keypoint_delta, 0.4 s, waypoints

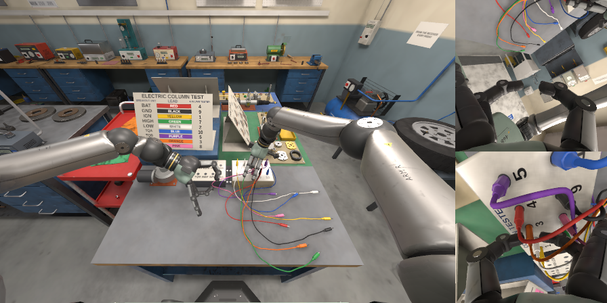R 126 609 532, -26 97 2, -27 -5 -96, 21, tips 0 -19 129, 23 102 130, 0 19 130, -23 103 129. L -39 444 293, 83 53 -18, 48 -51 71, 22, tips 0 21 129, 23 -103 129, 0 -19 130, -23 -102 130. Base. Head 0 44. Camera 688, 0 70 72, 100 0 0

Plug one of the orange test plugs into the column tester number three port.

R482483501499499494502500503t500500500i500501499m500499501r500499501 L500500499499502498503497504t500501500i500500500m500500500r500500500 B500500500 E499500
